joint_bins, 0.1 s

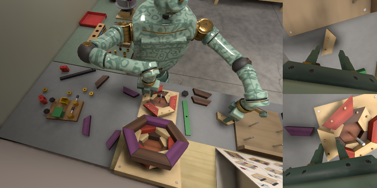R joints 124 32 -102 112 136 -100 123, 464 -112 119, -1 -1 -100, 26 96 -1, 36. L joints 83 43 -52 78 123 -139 -54, 603 334 72, 1 -1 -100, 72 -70 1, 55. Torso joints 211. Base. Camera 852 -160 790, -50 2 -87, 4 100 -1

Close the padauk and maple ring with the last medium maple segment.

128 128 128 128 128 128 128 0 128 128 128 128 128 128 128 129 128 128 128 128
